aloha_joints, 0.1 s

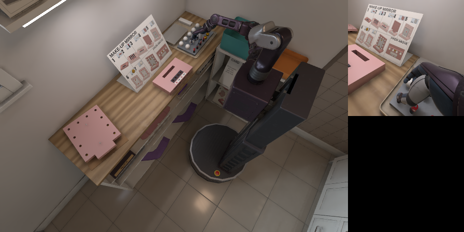R joints 45 68 -49 72 113 -53 -15, 520 -368 893, -7 47 -88, 99 16 1, 16, tips 12 19 104, 13 59 105, 5 37 62, -8 34 56, -18 33 50. Torso joints 652. Base. Camera 59 532 1817, 27 -34 -90, -83 -55 -4
[0.786, 1.185, -0.852, 1.249, 1.964, -0.925, -0.269, 0.20, 0.012, 0.019, 0.104, 0.013, 0.059, 0.105, 0.005, 0.037, 0.062, -0.008, 0.034, 0.056, -0.018, 0.033, 0.050, 0.652, 0.000, 0.000, 0.000]

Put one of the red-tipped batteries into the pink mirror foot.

[0.771, 1.170, -0.850, 1.231, 1.968, -0.915, -0.291, 0.19, 0.012, 0.019, 0.104, 0.013, 0.059, 0.105, 0.005, 0.037, 0.062, -0.008, 0.034, 0.056, -0.018, 0.033, 0.050, 0.652, 0.000, 0.000, 0.000]
